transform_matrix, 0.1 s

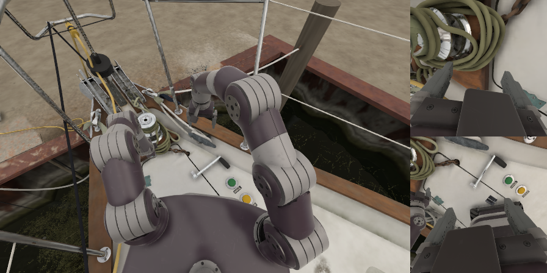R 471 79 467, 0 0 -100, 0 -100 0, 94. L 482 399 161, 47 23 -85, -72 -45 -52, 94. Camera 14 13 1059, 55 6 -83, 12 -99 0
right matrix: 1.000 0.000 -0.001 0.471 0.000 -1.000 -0.002 0.079 -0.001 0.002 -1.000 0.467; gripper: 0.094
left matrix: 0.504 -0.725 0.470 0.482 -0.863 -0.448 0.233 0.399 0.041 -0.523 -0.851 0.161; gripper: 0.094

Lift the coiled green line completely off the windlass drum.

right matrix: 1.000 0.000 -0.001 0.471 0.000 -1.000 -0.001 0.078 -0.001 0.001 -1.000 0.467
left matrix: 0.434 -0.737 0.519 0.483 -0.901 -0.360 0.241 0.390 0.009 -0.572 -0.820 0.142
